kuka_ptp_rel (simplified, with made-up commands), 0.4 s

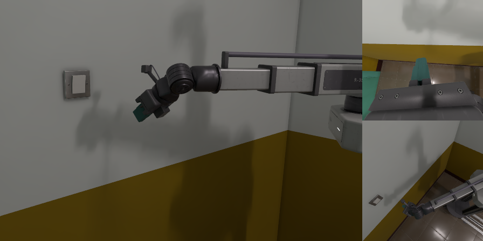R joints -33 126 138 -43 -61 63, 741 316 1213, 73 -24 -64, -32 -95 0, 0. Torso joints 860. Base. Camera 369 1248 1414, 25 -95 -21, -97 -26 3

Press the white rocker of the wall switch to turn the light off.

GRIP(0.5)
SET_torso({t1 39.9})
